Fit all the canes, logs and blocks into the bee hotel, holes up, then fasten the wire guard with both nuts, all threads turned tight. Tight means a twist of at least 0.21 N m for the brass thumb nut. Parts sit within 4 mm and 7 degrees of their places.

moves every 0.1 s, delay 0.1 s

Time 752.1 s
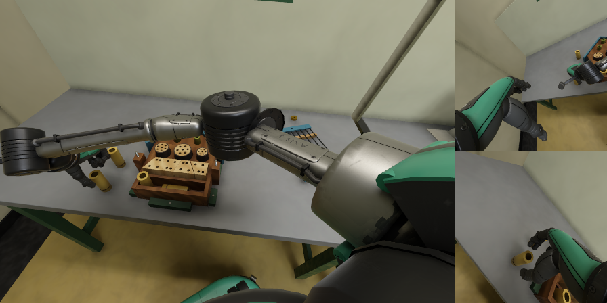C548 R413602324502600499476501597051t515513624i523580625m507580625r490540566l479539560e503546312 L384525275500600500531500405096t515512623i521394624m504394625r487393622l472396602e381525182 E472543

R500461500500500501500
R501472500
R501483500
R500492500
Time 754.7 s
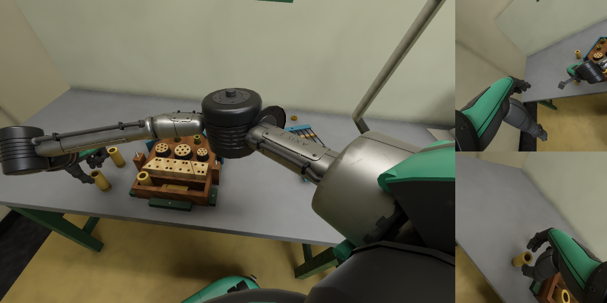C548 R412604324500600500476500597036t515522624i523573625m507573625r490540565l479539559e503546313 L384525275500600500531500405096t515512623i521394624m504394625r487393622l472396602e381525182 E472543

Rt500506499i500496499m500497499r500500499l501500499
R500501500t500499500i501500500m500500501r500500501l501500500
Rt500504500i500498500m500498500r500500499l500500499
Rt500499501i500500501m500499501r500500501l500500501
Rt500503500i500496500m500495500
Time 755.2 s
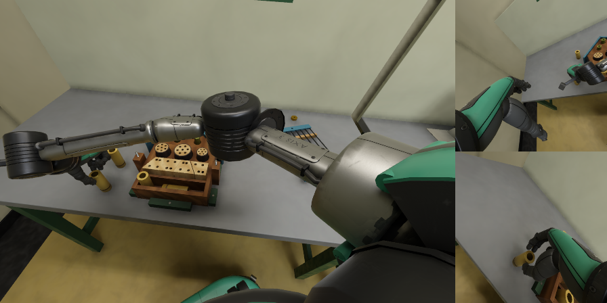C548 R412605324500600500476500597032t515524624i524571625m507572625r490540566l479539559e503547312 L384525275500600500531500405096t515512623i521394624m504394625r487393622l472396602e381525182 E472543

Rt500503500i500495500
Rt500501500i500498500m500498500
Rt500505499i500498499m500498499r500500499l500500499
Rt501510498i499496499m499496499r500500497l500500497
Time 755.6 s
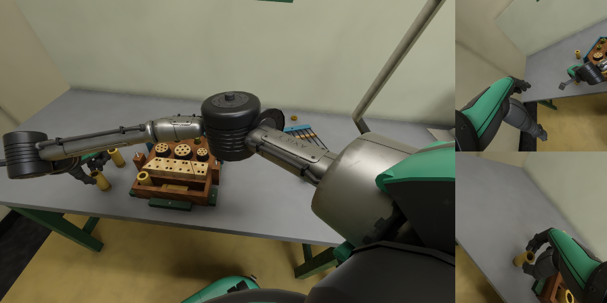C548 R412605324500600500476500597026t515526624i524567626m507568625r490540566l479539560e503547312 L384525275500600500531500405096t515512623i521394624m504394625r487393622l472396602e381525182 E472543

Rt501514496i499494498m499494498l501500497
Rr500500497
Ri499492498m500494498r500500497l501501497
hold
